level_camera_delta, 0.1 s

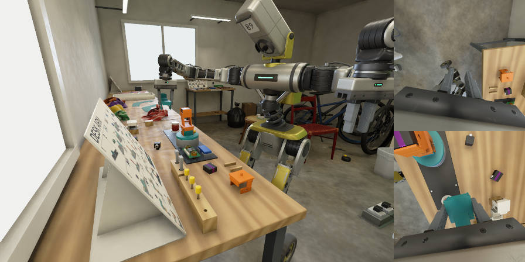R -167 163 959, -5 100 -3, -93 -6 -37, 53. L 401 140 436, 1 100 1, -100 1 -3, 26. Base. Camera 352, 0 32 95, 100 1 0

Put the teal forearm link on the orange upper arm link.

R537469463500500501490 L500500500 B500500500
